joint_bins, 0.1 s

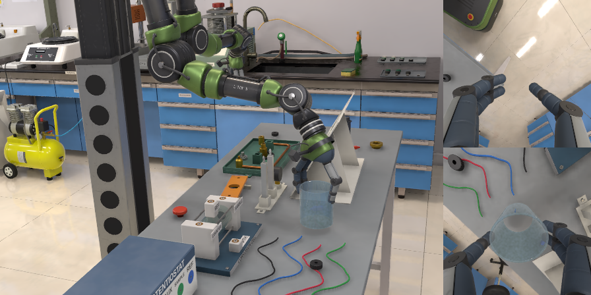R joints 13 5 76 -24 -48 -140, 530 -356 105, 0 1 -100, -75 66 0, 76, tips 0 -45 145, 12 48 147, -12 48 147. L joints 68 -3 93 -33 -66 -123, 182 619 150, 0 0 -100, -47 88 0, 38, tips 0 29 145, 12 -27 146, -12 -27 147. Torso joints 799. Base. Camera 541 -1614 651, -18 93 -32, 98 17 -5

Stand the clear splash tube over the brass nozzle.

126 124 146 130 114 124 124 128 128 128 128 128 128 128 128 128 128 128 128 128 128 128 77 128 128 128 128 128 128 128 128 128 128 128 128 128
